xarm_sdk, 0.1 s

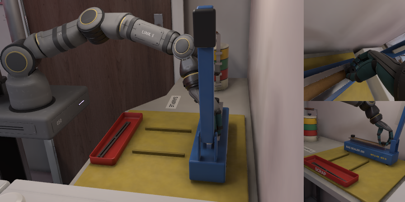R 659 -135 113, -1 1 -100, 51 -86 -1, 22, tips 12 21 105, 19 56 105, 3 56 105. Base. Camera 716 -824 491, -26 89 -39, 97 25 -7
arm.set_servo_cartesian([659.0, -134.7, 113.2, -179.4, 0.0, 30.5])
arm.set_gripper_position(232)
arm.move_thumb(11.9, 21.5, 105.1)
arm.move_index(19.0, 56.3, 104.9)
arm.move_middle(3.1, 55.8, 105.0)
base.move(0.0, 0.0, 0.0)

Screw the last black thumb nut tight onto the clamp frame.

arm.set_servo_cartesian([657.5, -135.0, 112.1, -179.3, 0.1, 63.8])
arm.set_gripper_position(261)
arm.move_thumb(12.4, 20.6, 104.0)
arm.move_index(19.0, 59.9, 105.0)
arm.move_middle(3.1, 59.3, 105.0)
base.move(0.0, 0.1, 0.0)
